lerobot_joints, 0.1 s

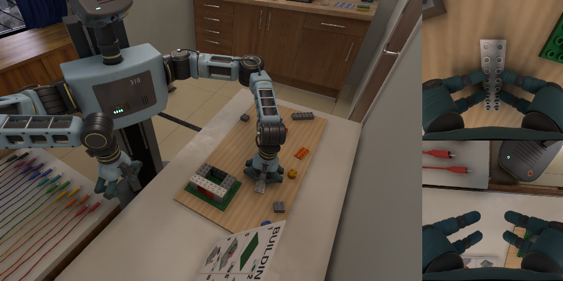R joints 125 43 -114 121 -68 79 130, 385 -133 876, 0 0 -100, -50 86 0, 32, tips 19 -24 109, 19 24 109, -19 24 109, -19 -24 109. L joints 92 51 -100 84 -88 81 -108, 536 293 766, 0 0 -100, -77 -63 0, 20, tips 19 18 109, 19 -18 109, -19 -18 109, -19 18 109. Torso joints 544. Base. Camera 870 -124 1451, -61 38 -69, 54 84 -2
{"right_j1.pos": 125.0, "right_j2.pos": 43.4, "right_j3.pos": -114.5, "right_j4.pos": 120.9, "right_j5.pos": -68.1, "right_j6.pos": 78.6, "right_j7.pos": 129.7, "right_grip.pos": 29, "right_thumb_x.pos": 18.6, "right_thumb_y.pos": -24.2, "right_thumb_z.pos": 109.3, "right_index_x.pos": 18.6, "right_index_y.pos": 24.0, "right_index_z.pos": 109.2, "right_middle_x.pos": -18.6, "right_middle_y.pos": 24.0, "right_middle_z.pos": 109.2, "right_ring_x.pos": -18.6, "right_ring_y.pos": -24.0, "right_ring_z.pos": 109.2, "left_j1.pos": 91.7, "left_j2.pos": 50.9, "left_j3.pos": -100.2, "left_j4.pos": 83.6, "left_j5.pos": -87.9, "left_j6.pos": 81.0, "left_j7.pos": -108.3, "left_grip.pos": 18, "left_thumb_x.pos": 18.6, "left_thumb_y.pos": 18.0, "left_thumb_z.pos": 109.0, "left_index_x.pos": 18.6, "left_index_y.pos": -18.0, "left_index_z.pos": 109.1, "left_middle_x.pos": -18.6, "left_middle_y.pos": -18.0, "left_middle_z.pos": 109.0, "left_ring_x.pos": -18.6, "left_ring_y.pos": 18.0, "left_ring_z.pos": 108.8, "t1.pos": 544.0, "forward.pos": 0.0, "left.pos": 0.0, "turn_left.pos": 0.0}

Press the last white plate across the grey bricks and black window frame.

{"right_j1.pos": 125.1, "right_j2.pos": 43.5, "right_j3.pos": -114.4, "right_j4.pos": 121.0, "right_j5.pos": -68.1, "right_j6.pos": 78.7, "right_j7.pos": 129.8, "right_grip.pos": 29, "right_thumb_x.pos": 18.6, "right_thumb_y.pos": -24.4, "right_thumb_z.pos": 109.3, "right_index_x.pos": 18.6, "right_index_y.pos": 24.3, "right_index_z.pos": 109.3, "right_middle_x.pos": -18.6, "right_middle_y.pos": 24.3, "right_middle_z.pos": 109.3, "right_ring_x.pos": -18.6, "right_ring_y.pos": -24.3, "right_ring_z.pos": 109.3, "left_j1.pos": 94.6, "left_j2.pos": 51.5, "left_j3.pos": -98.8, "left_j4.pos": 85.9, "left_j5.pos": -86.8, "left_j6.pos": 84.7, "left_j7.pos": -103.1, "left_grip.pos": 4, "left_thumb_x.pos": 18.6, "left_thumb_y.pos": 11.0, "left_thumb_z.pos": 104.4, "left_index_x.pos": 18.6, "left_index_y.pos": -7.1, "left_index_z.pos": 102.3, "left_middle_x.pos": -18.6, "left_middle_y.pos": -7.2, "left_middle_z.pos": 102.2, "left_ring_x.pos": -18.6, "left_ring_y.pos": 7.0, "left_ring_z.pos": 102.0, "t1.pos": 544.1, "forward.pos": 0.0, "left.pos": 0.0, "turn_left.pos": 0.0}
